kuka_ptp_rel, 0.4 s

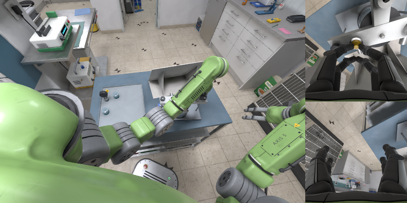R joints 20 -26 87 75 125 142 14, 494 -351 280, 41 -15 -90, 3 99 -15, 126, tips 18 -74 147, 18 74 147, -18 74 147, -18 -74 147. L joints -30 25 35 65 109 151 60, 578 -46 205, 22 3 -97, -12 99 0, 7, tips 18 12 146, 18 -12 146, -18 -6 144, -18 6 144. Torso joints 778. Base. Head 23 57. Camera 98 26 761, 50 21 -84, 39 -92 0

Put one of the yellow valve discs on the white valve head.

L: GRIP(12.6)
L: SET_thumb({thumb_x 0.0, thumb_y 7.1, thumb_z 0.6})
L: SET_index({index_x 0.0, index_y -9.5, index_z 2.4})
L: SET_middle({middle_x 0.0, middle_y -6.5, middle_z 1.6})
L: SET_ring({ring_x 0.0, ring_y 5.5, ring_z 1.4})
